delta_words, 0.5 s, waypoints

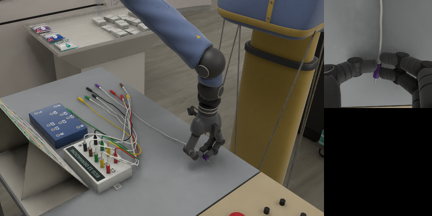R 164 807 970, 0 100 0, 83 0 56, 2, tips 0 -13 157, 15 11 159, -15 12 159. Base. Camera 836, 2 54 84, 100 -3 0

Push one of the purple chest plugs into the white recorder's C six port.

R left 42 up 69 away 20 tipaway 3 cw 41 close 2t500502499i500498499m500497500 B500500500
